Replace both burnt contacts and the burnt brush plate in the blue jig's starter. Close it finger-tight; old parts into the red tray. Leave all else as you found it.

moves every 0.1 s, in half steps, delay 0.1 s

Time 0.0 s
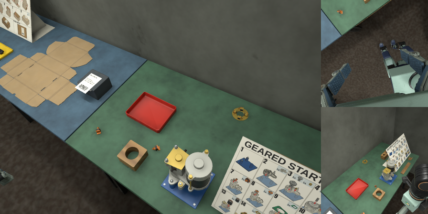C552 R383628315500600501560501420138e365536231

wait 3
Re511500497
hold
hold
Re509500497
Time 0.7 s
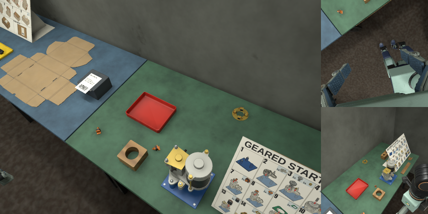C552 R384628315500600501560501420138e366536231

hold
hold
hold
hold
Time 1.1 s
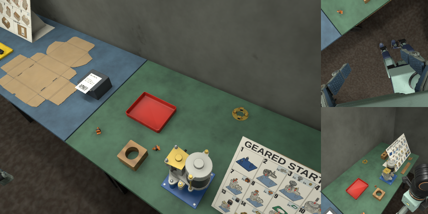C552 R383628315500600501560501420138e368536231

B501499501
B506496503
B512491507
B520485512
B526480517
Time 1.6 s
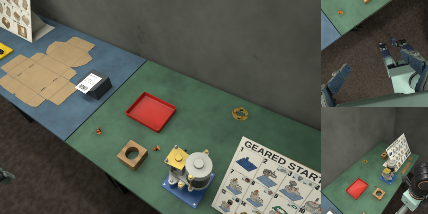C552 R386628315500600501562501421138e374536231

B532475520
B537472523
B541469525
B545467527
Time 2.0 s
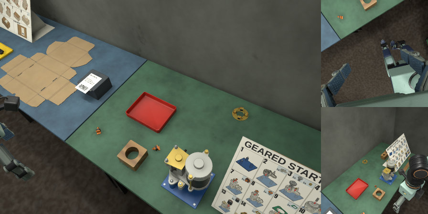C552 R399628317500600501566501425138e393536232

B547466528
B547466529
B546466529
B546466528
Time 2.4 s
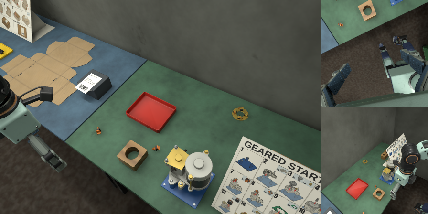C552 R417628321500600501573501431138e418536236

B544467526
B541470525
B536473523
B530477519
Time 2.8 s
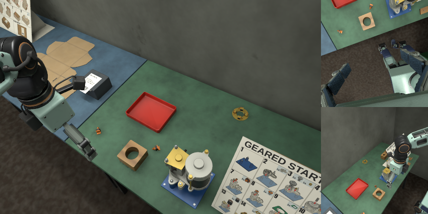C552 R433628326500600501578501437138e440536241

B524481515
B519486512
B512491508
B505496503
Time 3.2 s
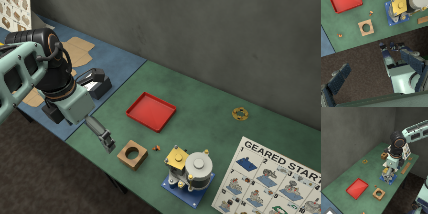C552 R441628329500600501581501441138e450536244

hold
hold
hold
hold
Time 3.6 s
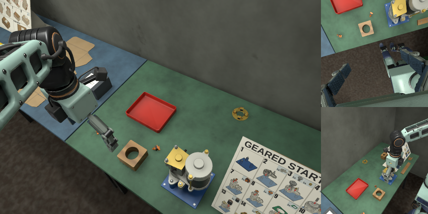C552 R441628330500600501581501441138e450536244

hold
R504504499500506500460
R512508502500516500460
R527520502500534500460
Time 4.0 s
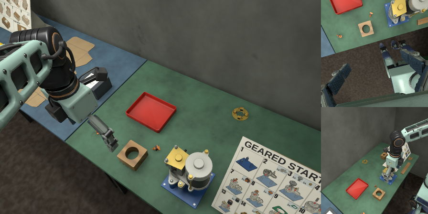C552 R442628329500600501579501438133e450536245

R539532504500550500460
R553546504500570500460
R564554504500584500460
R568556505500588500460
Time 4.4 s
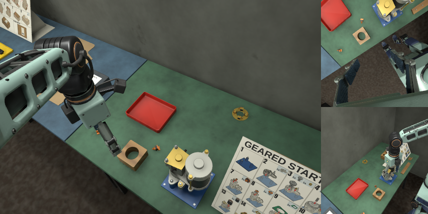C552 R452636330500600500545501411079e449536249

R570558505500590500460
R570558505501592498463
R570558504501592498500
R570558504501592498500
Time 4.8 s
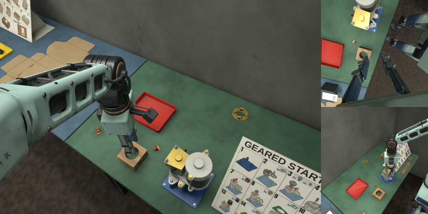C552 R467649332499600500477500403021e449537259

R570558505501592498500
R565554506499586497500
R560550504501578498500e499516563
R545544504501560498500e498514552
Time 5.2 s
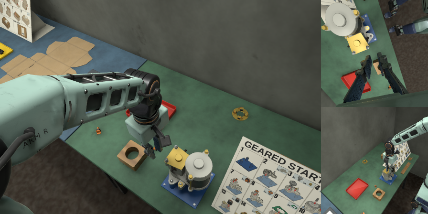C552 R482662333499600499422499438020e449540272

R529538501501540498500e500514540
R516532501501520498500
R506530500
R500518500
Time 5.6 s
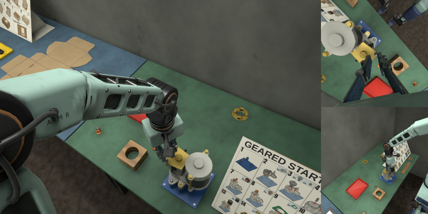C552 R488670333500600500408500460020e449543280

hold
hold
hold
hold
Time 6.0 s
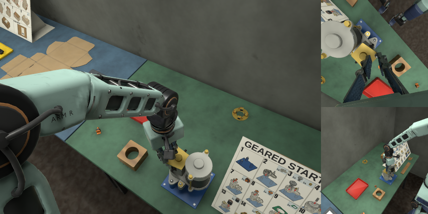C552 R488671333500600500409500460020e449543280

R494504498
R489508496
R490514497
R497518497500502500500
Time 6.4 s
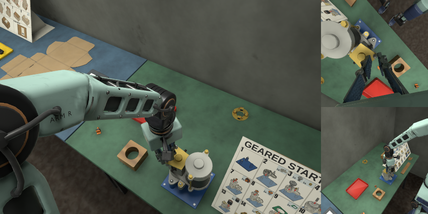C552 R486673333500600500409500459020e449543281

R501512498
hold
hold
R499500502
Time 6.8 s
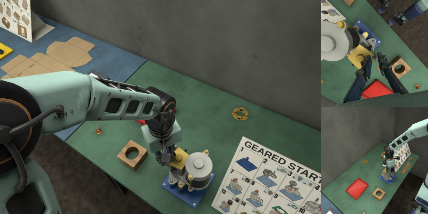C552 R486675332500600500408500460020e449543282

hold
R500500500500500500486
hold
hold
hold
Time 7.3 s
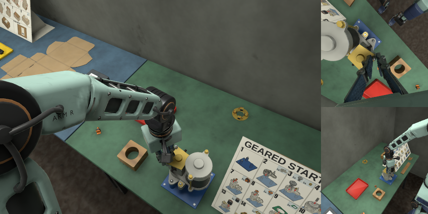C552 R486675332500600500408500460010e449543282

hold
hold
R500500500500486500500
R500500500500460500500
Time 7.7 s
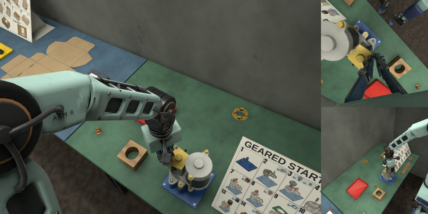C552 R486675332500600500410500457009e449543282

R500500500500430500500
R500500500499404502500
R500500500499388502500
R500500500501384503500
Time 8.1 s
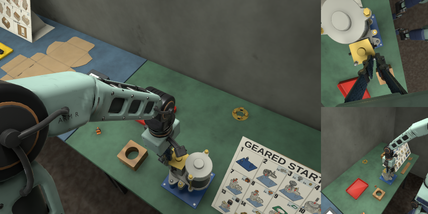C552 R486674332501600500456500410009e452543280

R500500500501382503500
R500500500499380502500
R500500500499380502500
R500500500499380502500
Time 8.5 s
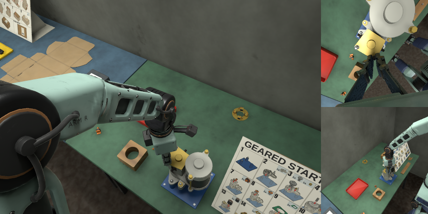C552 R486674333500600500543500410009e456542278

R500500500500380500500
R500500500502380501500
R500500500501380503500
R500500500499382502500
